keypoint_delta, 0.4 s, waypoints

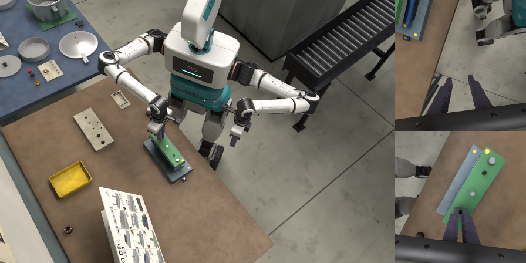R -80 1320 756, 0 100 0, -51 -1 -86, 9. L 262 1271 725, 0 100 0, 40 0 92, 40. Base. Camera 1453, 6 86 51, 100 -7 0

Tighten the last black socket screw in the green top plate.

R500501500505499480495500523 L500500499501500501501500501 B500500500
